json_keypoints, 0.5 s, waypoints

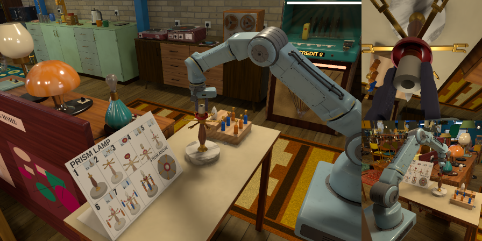R 677 -56 249, -1 0 -100, 82 57 -1, 29. Camera 113 850 760, 52 -71 -47, -82 -56 -6
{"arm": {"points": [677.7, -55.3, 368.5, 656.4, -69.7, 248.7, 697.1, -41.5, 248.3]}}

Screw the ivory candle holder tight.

{"arm": {"points": [679.2, -68.7, 365.4, 656.6, -60.2, 245.6, 699.5, -78.7, 245.3]}}
